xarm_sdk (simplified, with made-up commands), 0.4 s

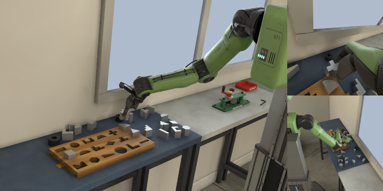R 337 -552 95, 25 -21 -95, -56 -83 3, 10, tips 16 29 124, 16 64 125, 6 45 63, -10 44 56. Camera 977 817 786, -43 -82 -37, -90 42 12
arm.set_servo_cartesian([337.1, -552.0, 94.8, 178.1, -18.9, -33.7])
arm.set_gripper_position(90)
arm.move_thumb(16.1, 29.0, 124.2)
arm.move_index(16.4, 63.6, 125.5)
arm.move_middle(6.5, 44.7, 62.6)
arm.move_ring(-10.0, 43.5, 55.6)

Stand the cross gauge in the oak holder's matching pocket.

arm.set_servo_cartesian([366.2, -532.8, 95.6, 178.1, -18.9, -30.7])
arm.set_gripper_position(0)
arm.move_thumb(18.8, 47.9, 118.2)
arm.move_index(18.4, 46.2, 119.5)
arm.move_ring(-10.0, 43.6, 55.7)
